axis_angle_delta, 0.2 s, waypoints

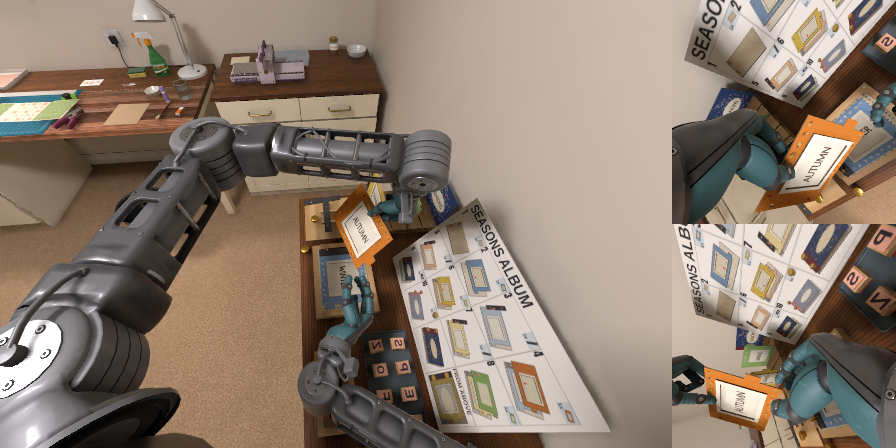R 399 198 126, 61 76 23, 66 -33 -67, 21, tips 15 29 124, 24 65 126, 6 65 126, -10 40 66. L 521 263 215, -26 66 -70, -68 39 62, 0, tips 17 -41 124, 23 -53 125, 8 -51 124, -10 -43 56. Base. Head 48 55. Camera 209 54 685, 39 43 -82, 74 -67 0

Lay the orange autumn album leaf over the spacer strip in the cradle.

right position: 0.1 0.0 0.0; rotation: 0.04 -0.82 0.57 0.4; gripper: 2.1; thumb: 0.0 0.0 0.0; index: 0.0 0.0 0.0; middle: 0.0 0.0 0.0; ring: 0.0 0.0 -0.1
left position: 0.0 0.0 0.0; rotation: -0.79 0.44 -0.43 0.1; thumb: 0.0 -2.3 -1.1; index: -0.3 1.3 -0.5; middle: -0.3 0.8 -0.5; ring: 0.0 0.0 0.0
base: 0.0 0.0 0.0
